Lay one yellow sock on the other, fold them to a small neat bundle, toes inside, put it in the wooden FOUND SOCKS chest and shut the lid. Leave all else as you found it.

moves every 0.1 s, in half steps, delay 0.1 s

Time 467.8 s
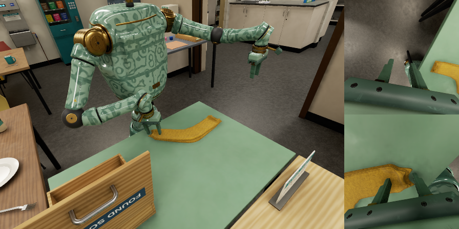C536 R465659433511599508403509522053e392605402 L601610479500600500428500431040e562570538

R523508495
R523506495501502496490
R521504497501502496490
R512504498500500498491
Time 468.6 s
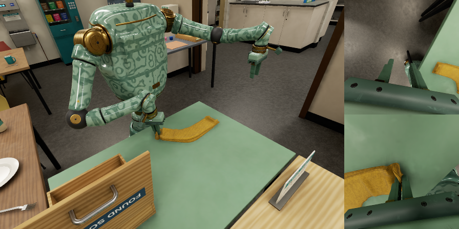C536 R471659432512599507403510522005e396607403 L601610479500600500428500431040e562570538

hold
R500498500
R510480498497496504500
R521454495493490507500
R533428493488486510500
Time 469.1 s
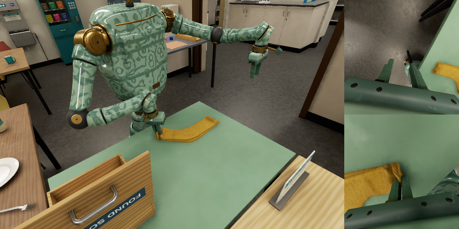C536 R472657432511599507402509520005e400607401 L601610479500600500428500431040e562570538

R544416490486482512500
R563422485490476511500
R578436481497470510500e611474474
R588452477499466506500
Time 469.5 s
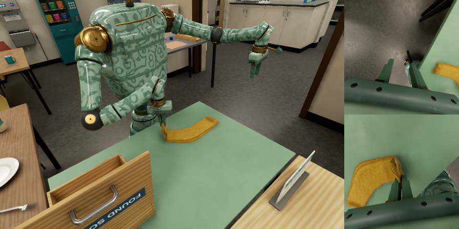C536 R483641429503600500400503505005e422603395 L602610479500600500428500431040e562570538

R590464479499464504500e592470491
R587476489500462502500e583468496
R581484500500462500500
R574496517500464500500
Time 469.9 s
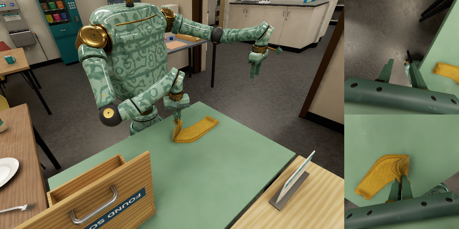C536 R501635426500600500402500479005e440597395 L602610479500600500428500431040e562570538

R572506531500462500500
R569518538500462498500
R569526540500464498500e553520568
R565532540500470498500e546518570
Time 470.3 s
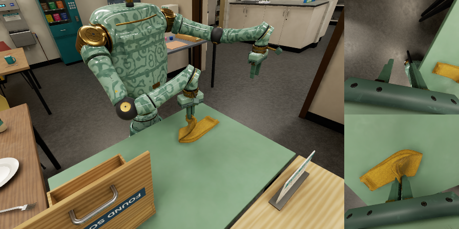C536 R516637432499600500411499454005e453599406 L602610479500600500428500431040e562570538

R559536537500476498500e541512563
R544540529498484498500
R531544521498490498500
R522548513500494498500
